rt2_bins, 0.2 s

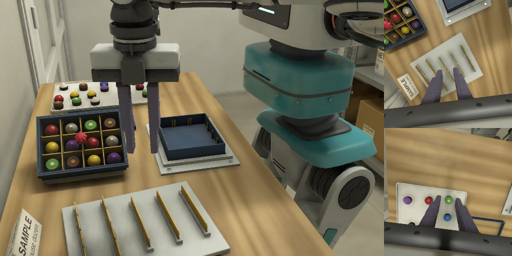R 323 -334 88, -1 1 -100, 14 99 1, 37. L 505 233 153, -1 0 -100, -92 39 1, 28. Base. Camera 647 807 475, -33 -83 -45, -93 37 0

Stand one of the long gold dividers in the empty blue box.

0 128 128 127 127 128 128 181 149 137 111 129 127 156 199 128 128 128
